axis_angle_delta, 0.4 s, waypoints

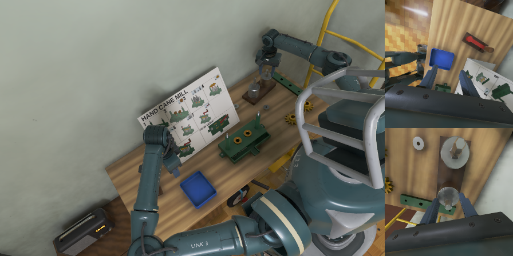R 616 -351 103, -1 -1 -100, 88 48 -1, 48. L 399 330 256, 0 0 -100, 100 3 0, 52. Base. Camera -23 404 1053, 53 -23 -82, -57 -81 -14

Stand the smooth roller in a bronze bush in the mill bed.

right position: 0.0 0.0 -0.6; rotation: 0.08 -0.65 0.76 0.2
left position: 0.0 0.0 0.0; rotation: -0.01 0.99 -0.14 0.1
